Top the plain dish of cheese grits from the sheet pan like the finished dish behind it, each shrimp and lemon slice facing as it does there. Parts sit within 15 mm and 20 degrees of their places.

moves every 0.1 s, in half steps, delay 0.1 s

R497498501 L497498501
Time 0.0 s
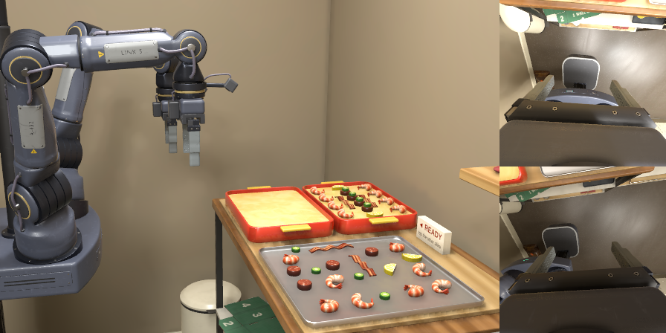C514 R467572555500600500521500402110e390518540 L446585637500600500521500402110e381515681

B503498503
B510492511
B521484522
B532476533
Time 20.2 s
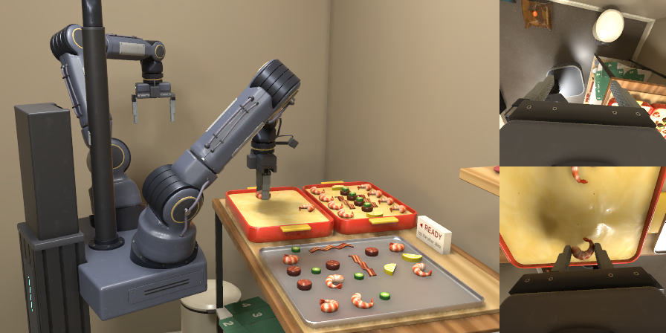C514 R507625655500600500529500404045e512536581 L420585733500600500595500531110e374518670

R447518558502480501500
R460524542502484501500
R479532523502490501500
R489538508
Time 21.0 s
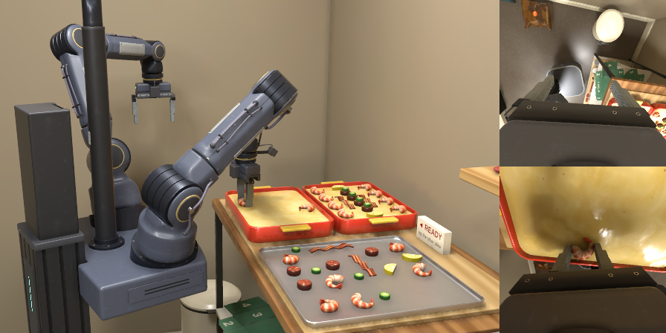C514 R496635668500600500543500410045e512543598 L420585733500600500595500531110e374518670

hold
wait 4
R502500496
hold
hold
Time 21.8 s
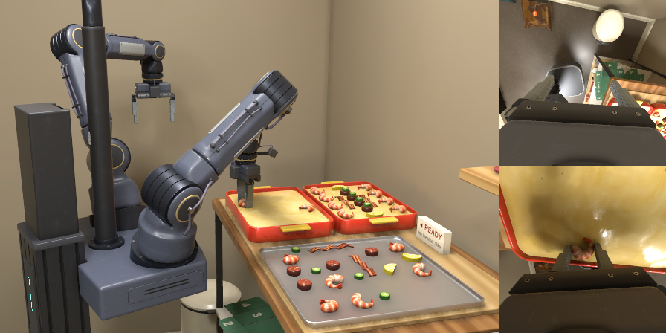C514 R496636667500600500543500409045e513543598 L420585733500600500595500531110e374518670

hold
R499498497501500498513
hold
hold
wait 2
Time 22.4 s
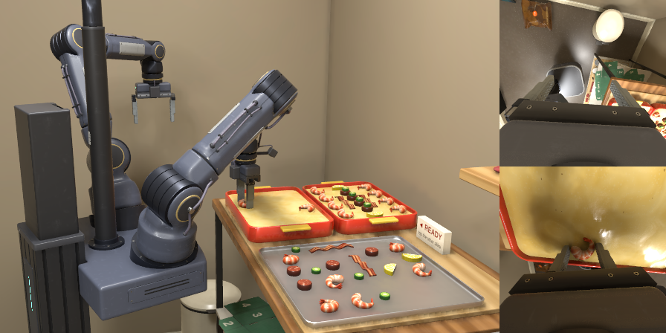C514 R496636667500600500543500409058e512543598 L420585733500600500595500531110e374518670

hold
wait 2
R501474494
R504450488500502500500
R513444466500510500500e497474453
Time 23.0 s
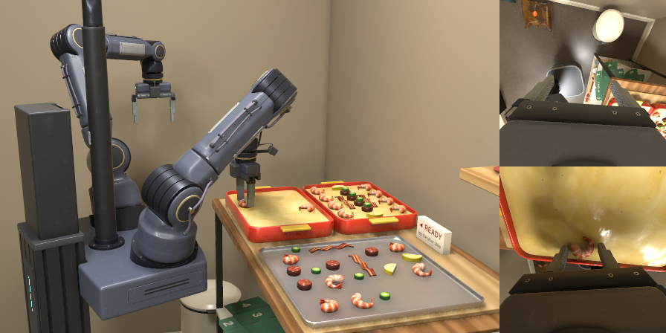C514 R496632667500600500542500409058e512542598 L420585734500600500595500531110e374518670

R525458439500520500500
R539470410499528502500
R544478394500534500500
R548484383500538500500
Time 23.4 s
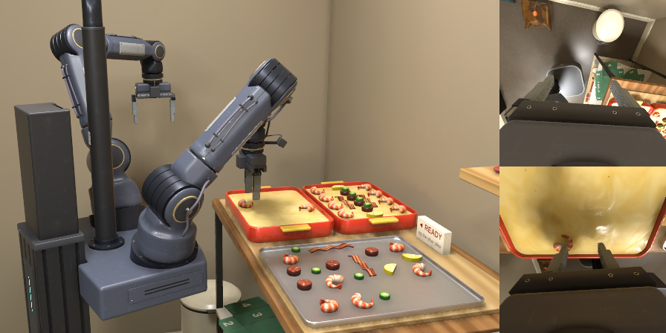C514 R502624653500600500528500404058e511535584 L420585733500600500595500531110e374518670

R548490383500538500500e472468399
R551494382499538502500
R551498382499538502500
R549502381498538499500
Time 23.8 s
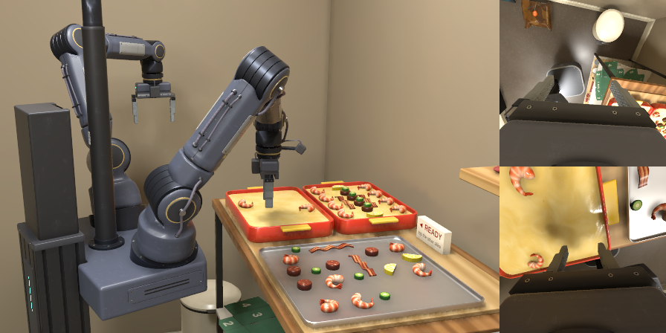C514 R513623629500600501501501400058e505528563 L420585733500600500595500531110e374518670

R548504383498538499500
R550506384498538499500
R549508386500536500500
R549512381500538500500
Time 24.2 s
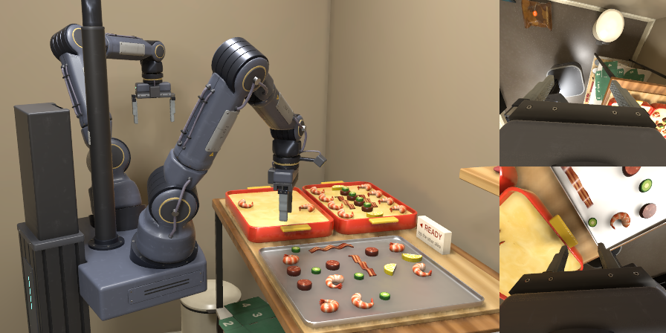C514 R523624605500600500473500404058e493523549 L420585733500600500595500531110e374518670

R550512384500538500500
R549514386498536499500
R550516384498536499500
R550520384498538499500
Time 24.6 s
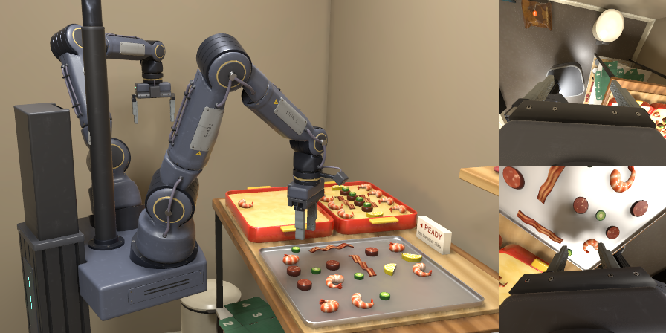C514 R534627581500600500449500414058e485520543 L420585733500600500595500531110e374518670

R550524384500538500500
R543528396500534500500e520516479
R539530410498528499500
R527530435498520499500
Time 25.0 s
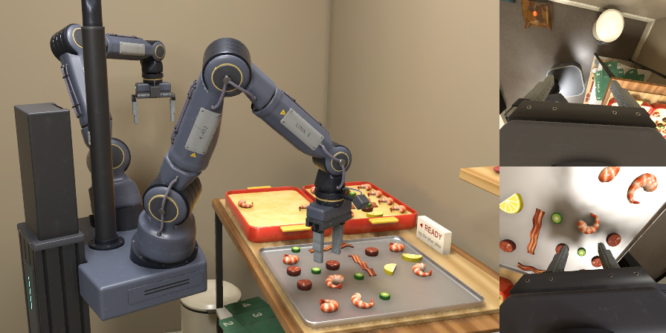C514 R543632558500600500428500430058e487522540 L420585733500600500595500531110e374518670

R516524461498514499500
R505514482
hold
R498500499
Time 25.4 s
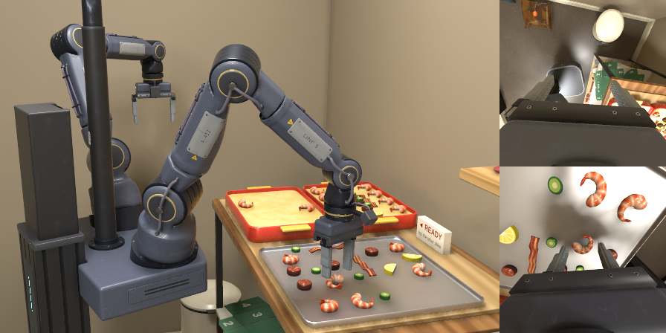C514 R547637551500600500423500436058e491525538 L420585733500600500595500531110e374518670

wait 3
R499498502
hold
hold
R497500501
hold
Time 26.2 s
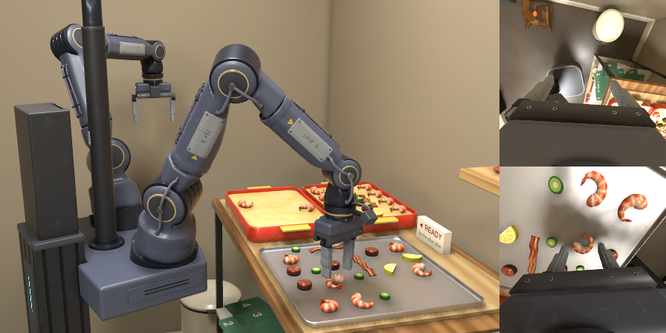C514 R547637551500600499423500436058e491525538 L420585733500600500595500531110e374518670

hold
R498516499
R497534501
R497534501
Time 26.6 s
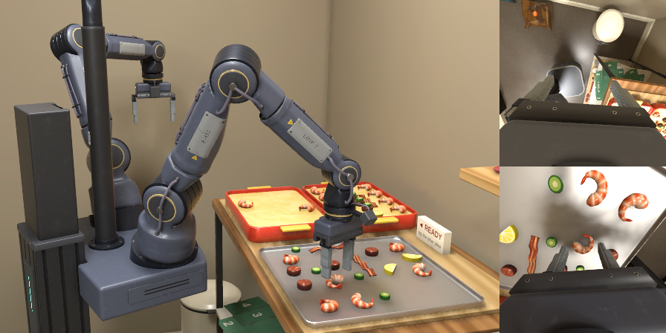C514 R547638552500600499423500436058e492525537 L420585733500600500595500531110e374518670

R498520499
R498508499
R498502499
hold
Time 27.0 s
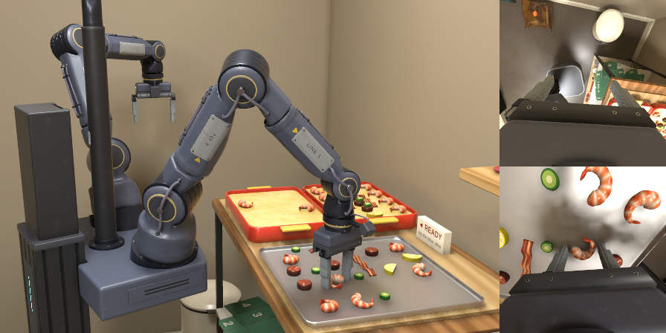C514 R547643552500600499423500436058e495527537 L420585733500600500595500531110e374518670

hold
R498500499500500500485
hold
hold
R498498499
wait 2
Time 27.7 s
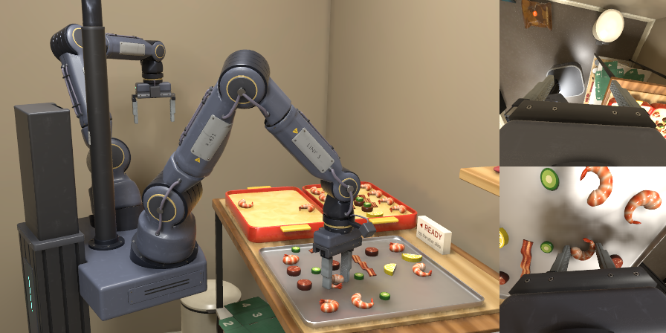C514 R547643552500600499423500436047e495528537 L420585733500600500595500531110e374518670

hold
hold
R497474501
R494452508501496498500
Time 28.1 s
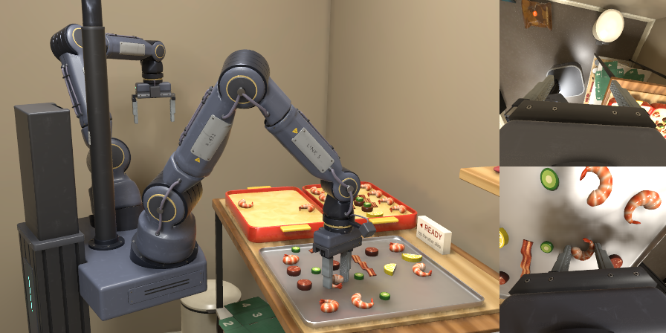C514 R546643552500600499423499436045e495528537 L420585733500600500595500531110e374518670

R485446528501488498500
R473454551502480501500
R463462575500470500500
R455468594500464500500
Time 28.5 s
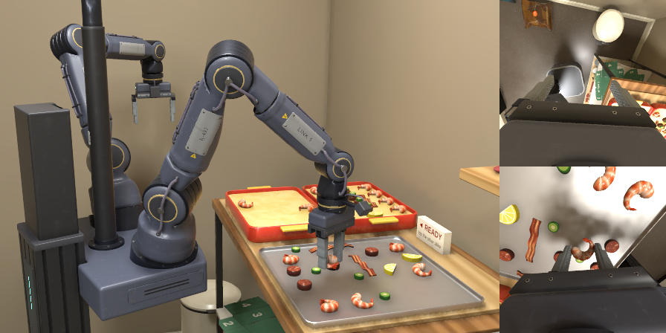C514 R543633559500600500430500429045e488523539 L420585733500600500595500531110e374518670

R451474601500462500500
R450478603500460500500
R450482600501460503500
R448484604501460503500
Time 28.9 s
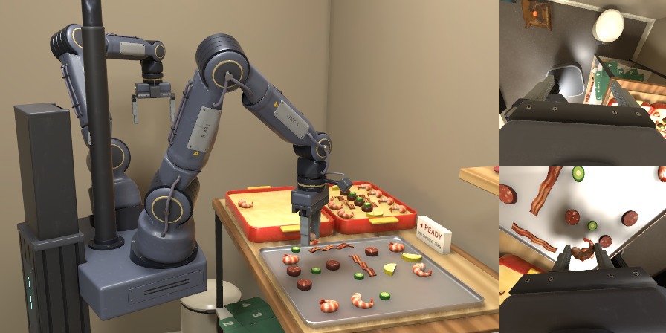C514 R533628580501600500453500412045e484520542 L420585733500600500595500531110e374518670

R449488602502460501500
R450490603501460498500e535512516
R450490603500460500500
R452492599502460501500
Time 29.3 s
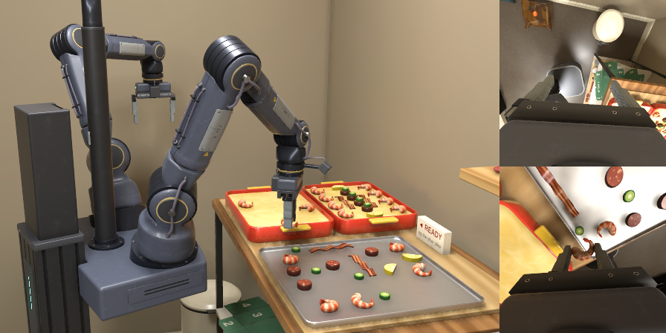C514 R523625601501600499480500402045e489521546 L420585733500600500595500531110e374518670

R450494603502458501500
R450498600502460501500
R451500601500460500500
R451504598500462500500
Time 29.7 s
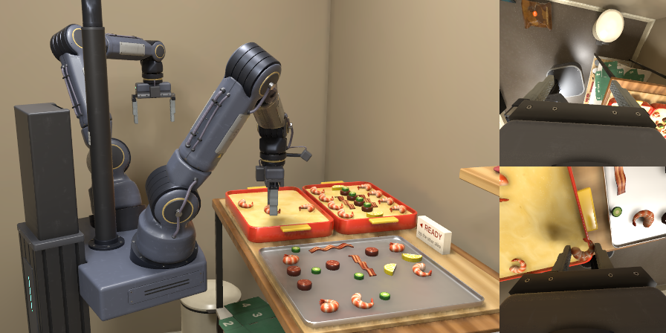C514 R513625623500600500509500400045e500525555 L420585733500600500595500531110e374518670

R451508596502462501500e548532580
R456512588502466501500e540532578
R465516570502472501500e527528569
R472522553500478500500e519526558
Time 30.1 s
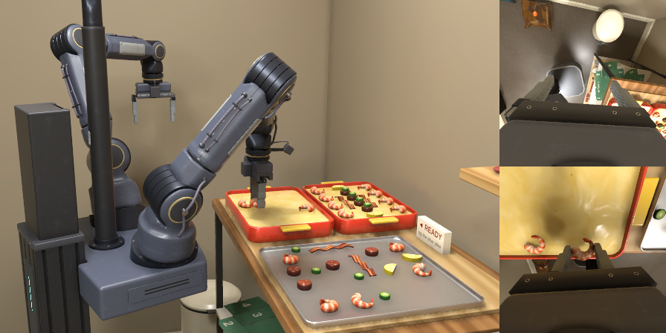C514 R503627642500600500534500406045e509531571 L420585733500600500595500531110e374518670

R485532528501488498500e515522540
R493536512
R497532501502498501500
R499520497
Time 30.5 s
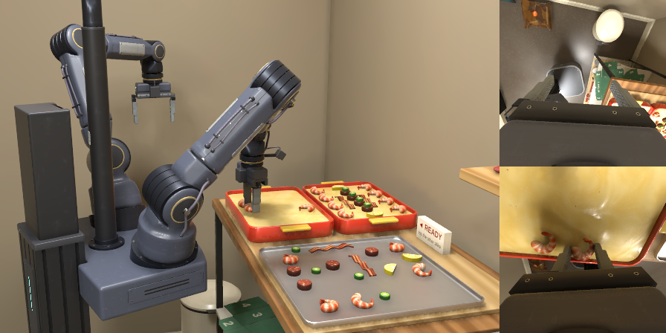C514 R501634648500600500542500409045e513536581 L420585733500600500595500531110e374518670

R499510497
hold
hold
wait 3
R500498496
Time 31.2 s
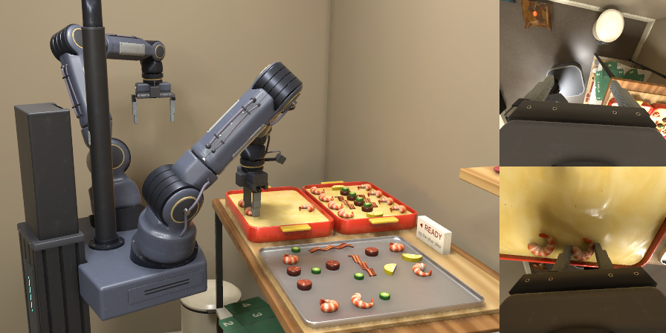C514 R501636648500600500542500409045e514537582 L420585733500600500595500531110e374518670

hold
hold
hold
R499500497500500500513
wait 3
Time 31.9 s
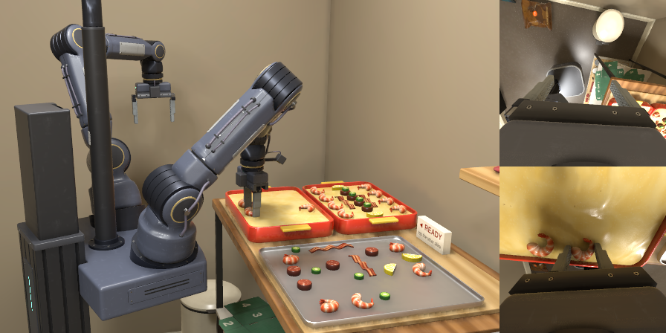C514 R501636648500600500542500409045e514537582 L420585733500600500595500531110e374518670

hold
hold
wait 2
R500472496
R504450488
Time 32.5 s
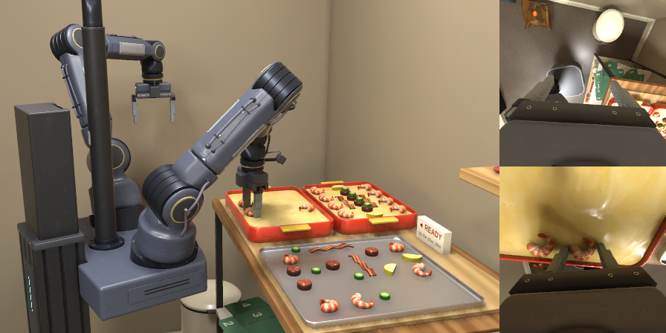C514 R501636648500600500542500409058e514537582 L420585733500600500595500531110e374518670

R516446465501502498500
R528458438500506500500
R542468407500508500500e474472407
R552478389500508500500
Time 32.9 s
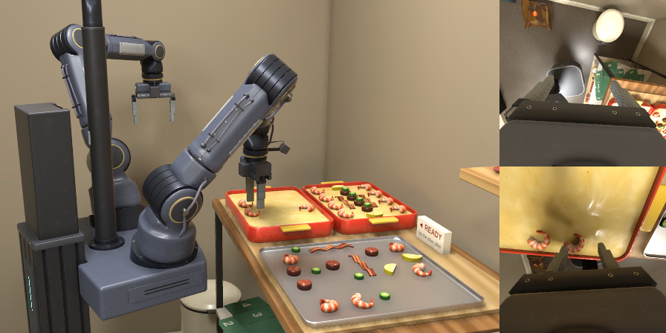C514 R504626642500600500540500409058e509532572 L420585733500600500595500531110e374518670

R554486381500508500500
R555490378500508500500
R554494379500508500500
R556498380498508499500
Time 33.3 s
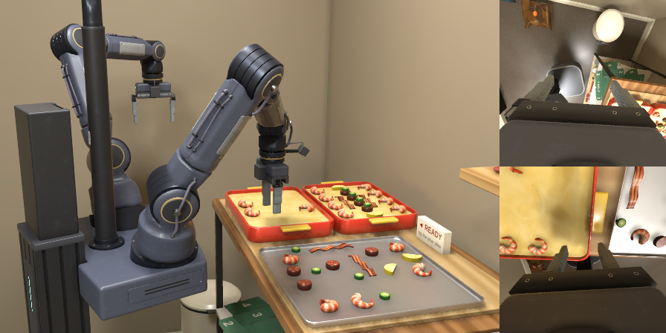C514 R515623618500600501535501406058e499525552 L420585733500600500595500531110e374518670

R556502380498508499500
R555504378498508499500
R555508378500508500500
R555508378500508500500
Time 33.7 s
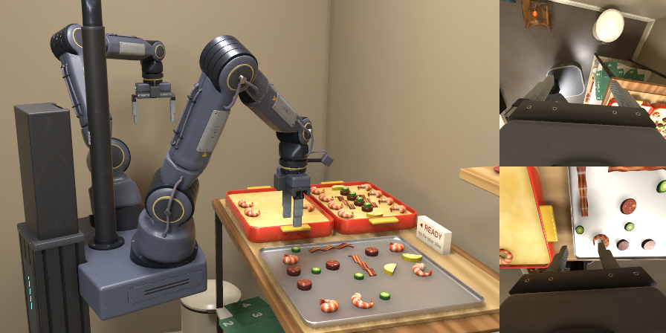C514 R526623594500600500530500404058e486521542 L420585733500600500595500531110e374518670

R557510379498508499500
R557512379498508499500
R555516382500508500500e511514479
R554518379500508500500
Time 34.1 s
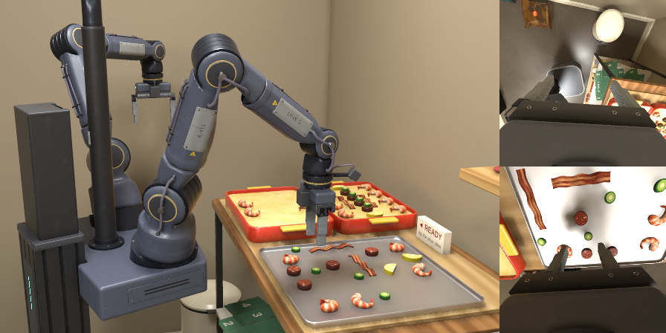C514 R538625569500600501524501403058e482520540 L420585733500600500595500531110e374518670

R554520379498508499500
R553522386498508499500
R549528395498506499500
R543532405498506499500
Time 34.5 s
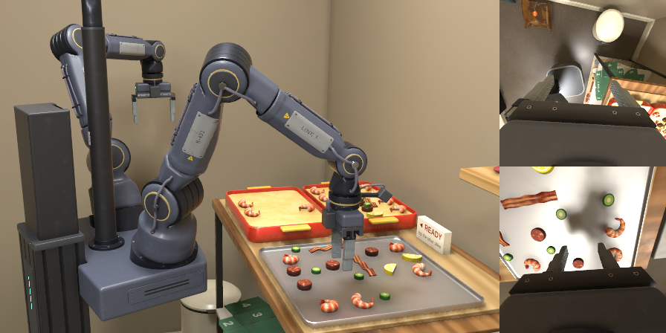C514 R550630544500600501518501402058e487525534 L420585733500600500595500531110e374518670

R530530434
R519524460
R507514483500502500500
hold
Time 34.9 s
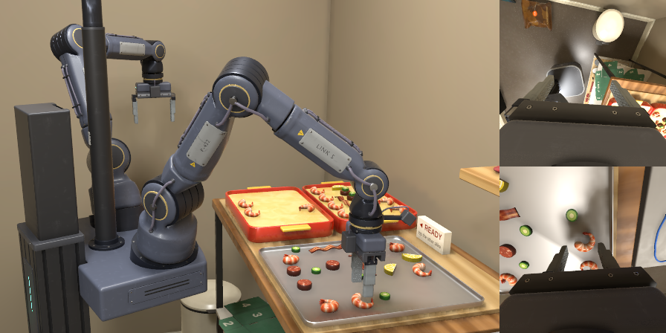C514 R557636529500600500515500401058e494531529 L420585733500600500595500531110e374518670

hold
hold
hold
hold
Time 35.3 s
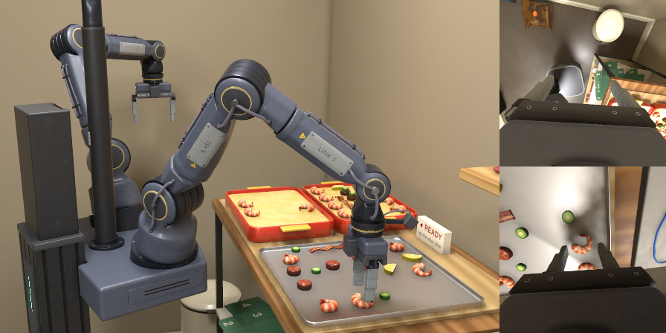C514 R557637529499600500514500401058e494532529 L420585733500600500595500531110e374518670

R498498504
hold
hold
hold
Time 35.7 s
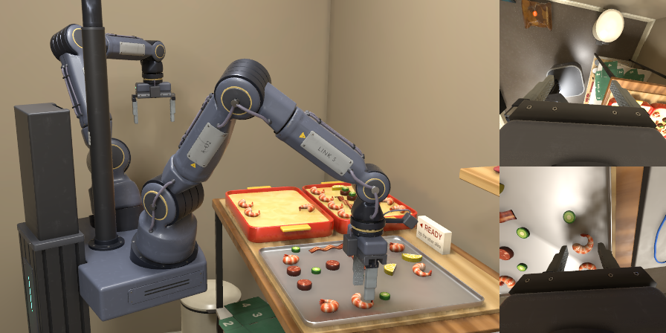C514 R557637529499600500514500401058e494531529 L420585733500600500595500531110e374518670

R497518501500504500500
R496534503499508497500
R496534503e513514489
R497520501500502500500
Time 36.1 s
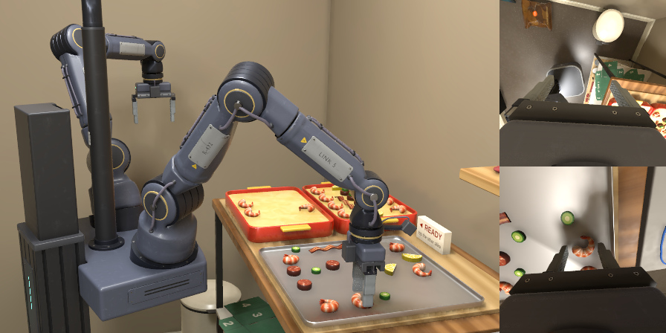C514 R557641529500600500511500401058e496533529 L420585733500600500595500531110e374518670

hold
hold
R499498502
hold
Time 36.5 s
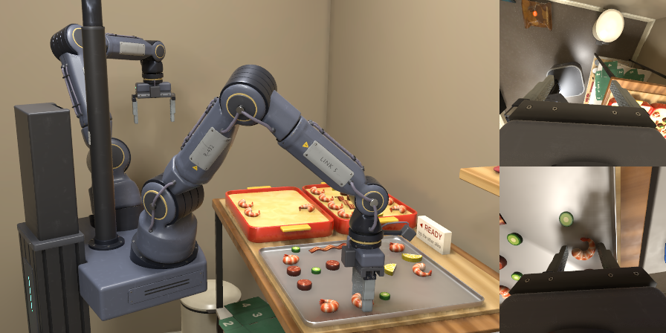C514 R557643529500600500511500401058e497534527 L420585733500600500595500531110e374518670

R498500499500500500485
hold
hold
hold
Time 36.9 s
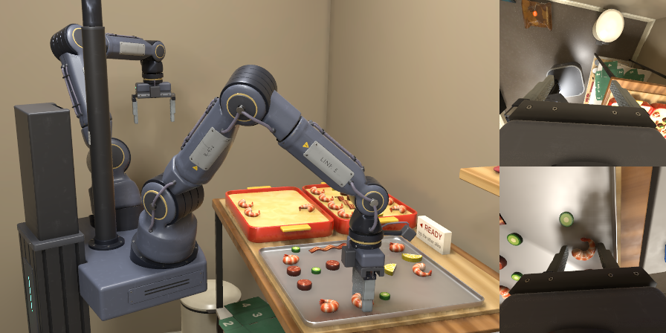C514 R557643529500600500511500401049e497534527 L420585733500600500595500531110e374518670

hold
hold
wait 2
R496474503
R494450508
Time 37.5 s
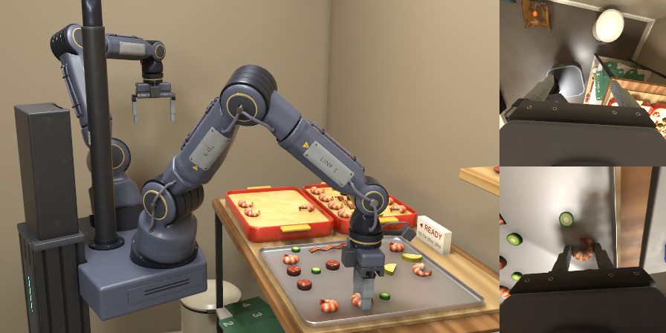C514 R557643529500600500511500401044e497534527 L420585733500600500595500531110e374518670

R486444527
R475454548
R462462573
R453470586500498500500
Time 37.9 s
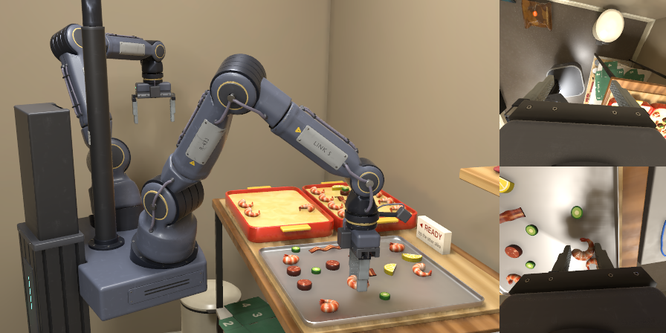C514 R554634535500600500511500401044e491528531 L420585733500600500595500531110e374518670

R448474595
R450478596500498500500
R449480597
R451484594502498501500
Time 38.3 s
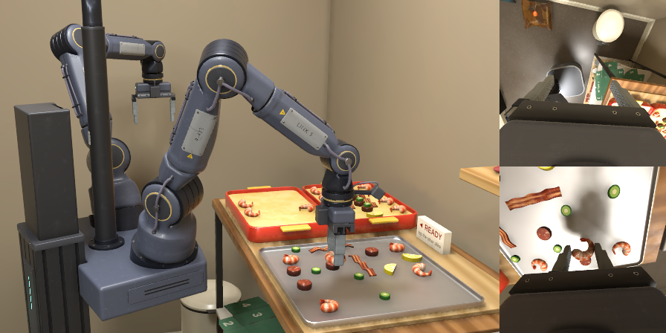C514 R544628554500600499512499401044e484522537 L420585733500600500595500531110e374518670

R450488596
R451490594
R450490596500498500500
R449492593
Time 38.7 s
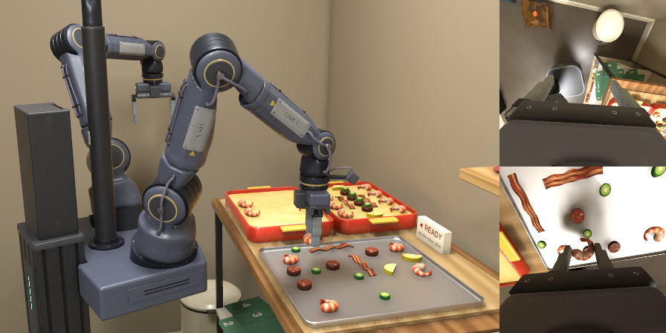C514 R534626574500600500513500401044e481520540 L420585733500600500595500531110e374518670

R449494593502498501500
R450496596502498501500e534512509
R451498594e545516513
R451500594
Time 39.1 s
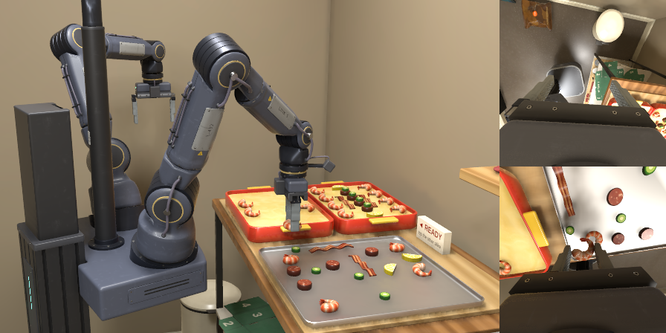C514 R524624594500600500514499401044e485521543 L420585733500600500595500531110e374518670

R451502594502498501500
R451504594
R451508589
R453512584
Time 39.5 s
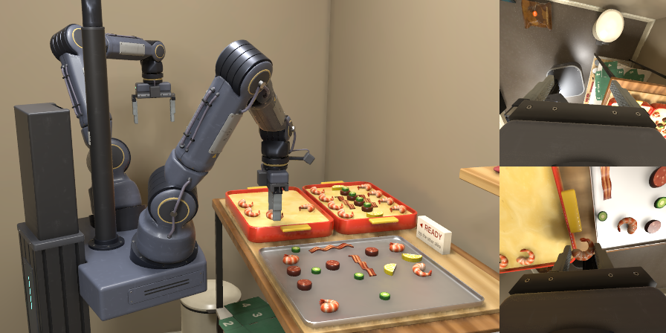C514 R514625613500600500515500401044e496524550 L420585733500600500595500531110e374518670

R465518567
R472524549500498500500
R484532526e531520535
R492536511e528520524
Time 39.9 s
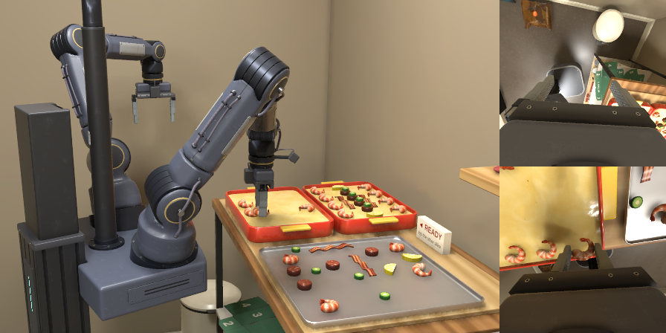C514 R506629628500600499516499401044e505528562 L420585733500600500595500531110e374518670

R499532502
R500522500
hold
R499502497
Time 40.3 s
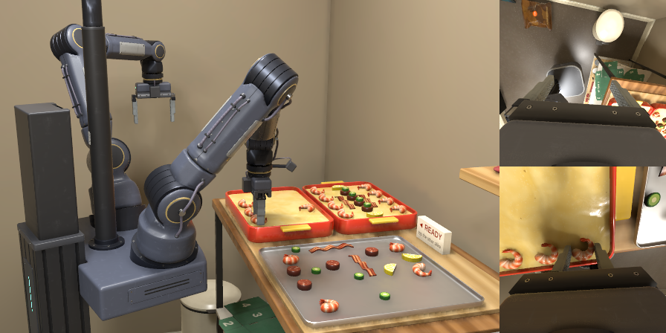C514 R505635630500600499516499401044e510532566 L420585733500600500595500531110e374518670

hold
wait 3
R500500496
hold
hold
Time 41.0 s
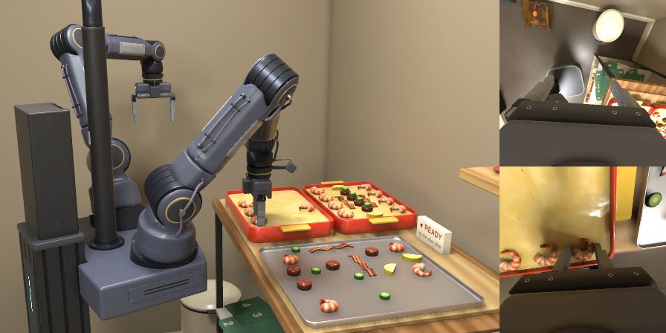C514 R505636629500600500516500401044e510532566 L420585733500600500595500531110e374518670

hold
R498498499501500498513
hold
hold
hold
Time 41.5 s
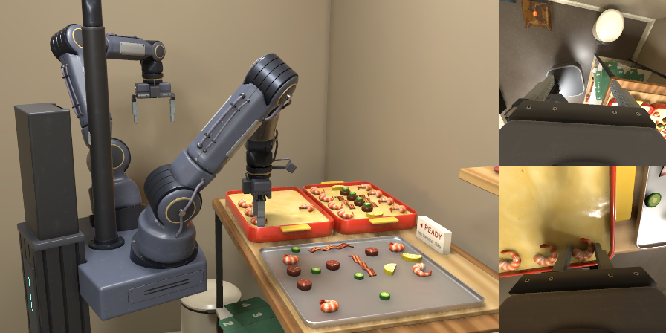C514 R505636630501600500516500401045e509531566 L420585733500600500595500531110e374518670

hold
hold
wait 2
R500474496
R502450488502502501500
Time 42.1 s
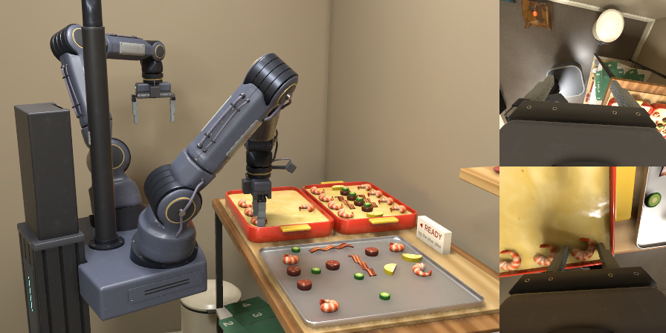C514 R505635629500600500516500401057e509531566 L420585733500600500595500531110e374518670

R510446464500508500500
R517458439500512500500
R527472410499518502500
R533480391500522500500
